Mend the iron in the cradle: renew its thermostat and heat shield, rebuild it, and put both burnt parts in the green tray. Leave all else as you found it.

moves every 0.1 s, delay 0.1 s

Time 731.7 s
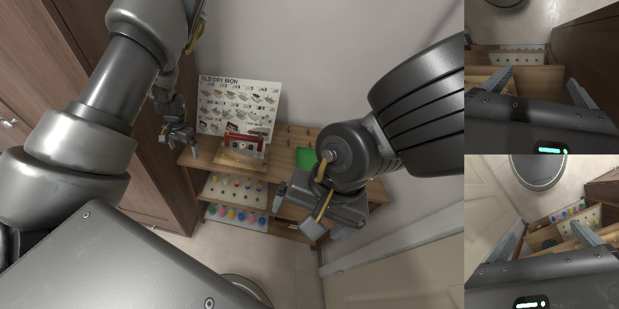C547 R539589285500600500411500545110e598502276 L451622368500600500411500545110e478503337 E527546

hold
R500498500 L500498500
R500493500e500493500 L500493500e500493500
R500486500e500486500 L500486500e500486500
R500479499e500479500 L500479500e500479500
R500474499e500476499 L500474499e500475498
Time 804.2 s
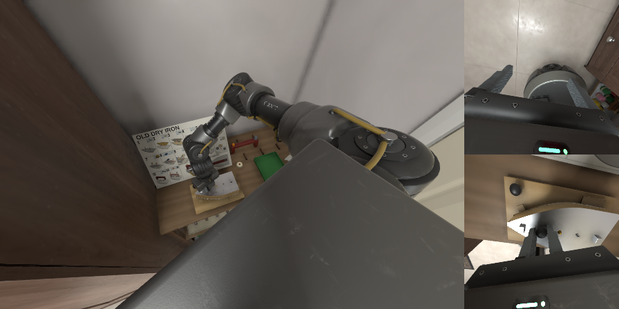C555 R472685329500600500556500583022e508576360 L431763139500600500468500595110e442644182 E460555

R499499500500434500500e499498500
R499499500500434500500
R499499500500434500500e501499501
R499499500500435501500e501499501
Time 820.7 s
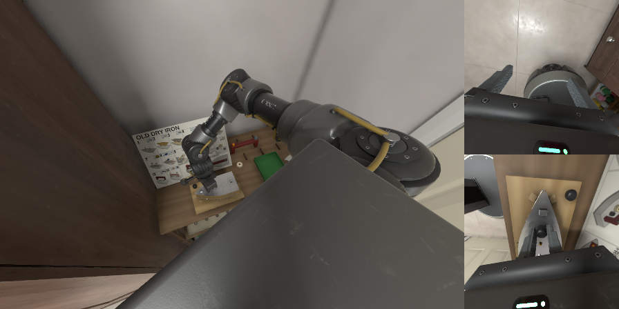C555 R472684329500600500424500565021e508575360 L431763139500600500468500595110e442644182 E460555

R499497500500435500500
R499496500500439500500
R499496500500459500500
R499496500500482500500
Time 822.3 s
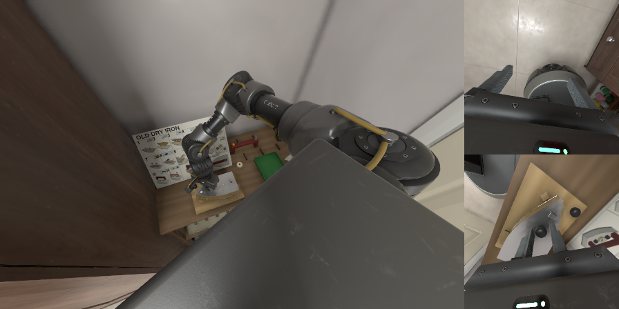C555 R472684329500600500421500561031e511579361 L431763139500600500468500595110e442644182 E460555

R500501500500566500500e509513499
R500501500500566500500
R500501500500566500500
R500501500500566500500
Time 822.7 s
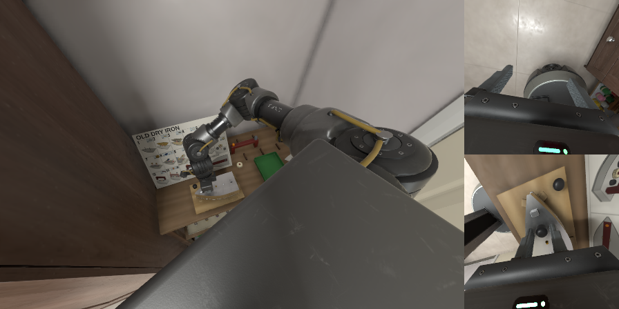C555 R472684329500600500498500600031e515584360 L432763139500600500468500595110e442644182 E460555

R500501500500566500500
R500500500500558500485
R500500500500521500500
R500500500500479500500e495494501
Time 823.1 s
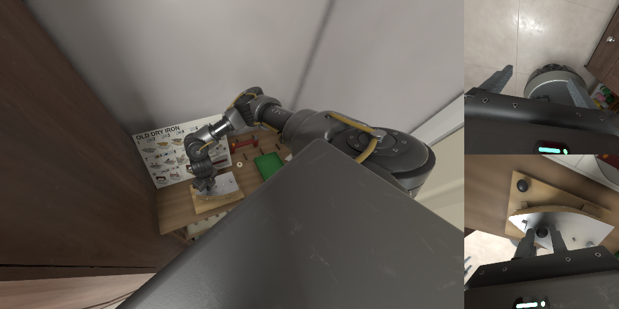C555 R472684329500600500571500570022e519589359 L431763139500600500468500595110e442644182 E460555

R500500499500453500500
R500500499500447500500
R500500499500447500500
R500500500500447500500
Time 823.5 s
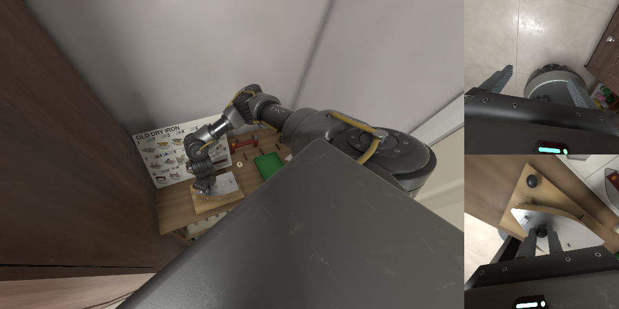C555 R472684329500600500521500598022e516585360 L432763139500600500468500595110e442644182 E460555

R500500500500447500500
R500500500500447500500e490487501
R500500500500447500500
R500500500500447500500
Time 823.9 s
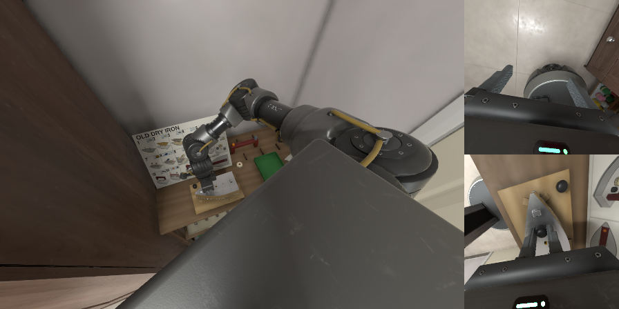C555 R472684329500600500451500587022e512580361 L431763139500600500468500595110e442644182 E460555

R500499500500443500500
R500498500500439500500
R500498500500435500500
R500498500500438500500e486483498
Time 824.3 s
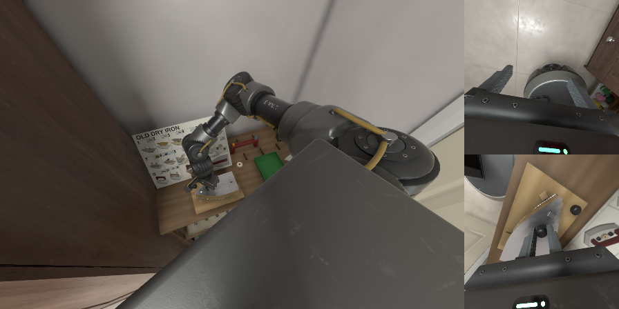C555 R472684329500600500404500526022e508575360 L431763139500600500468500595110e442644182 E460555

R500498500500459500500
R500499500500483500500
hold
R500500500
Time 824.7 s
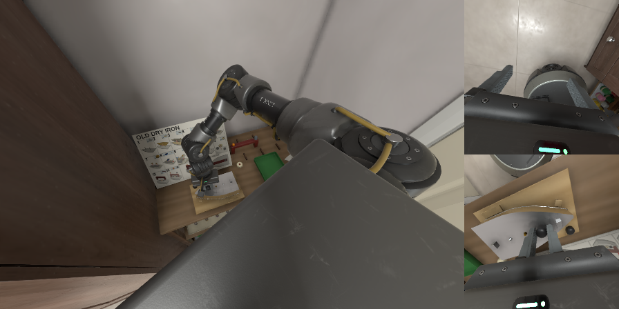C555 R472683329500600500402500479022e506572360 L432763139500600500468500595110e442644182 E460555

R500500500500500500500
R500498500500504500500
R500494500500513500500
R500490501500526500500
